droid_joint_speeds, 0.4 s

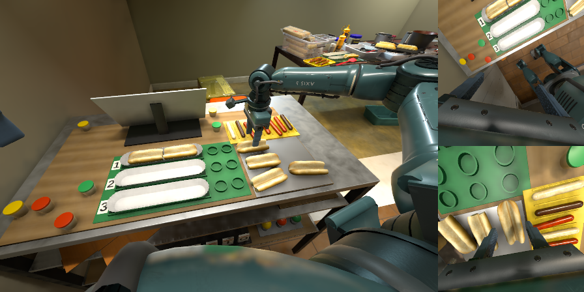R joints 98 59 -107 96 -87 80 -41, 475 -328 78, -1 0 -100, 98 -22 -1, 59. L joints 125 38 -82 104 -54 109 21, 350 140 374, 0 -1 -100, -80 -60 1, 110. Torso joints 405. Base. Head -24 44. Camera 104 -34 476, 66 -29 -70, -41 -91 0

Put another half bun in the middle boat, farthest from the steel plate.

[-0.04, 0.02, -0.01, -0.02, -0.02, -0.04, -0.03, 0.46, 0.00, 0.00, 0.00, 0.00, 0.00, 0.00, 0.00, 0.00, 0.000, 0.000, 0.000, 0.000, 0.00, 0.00]
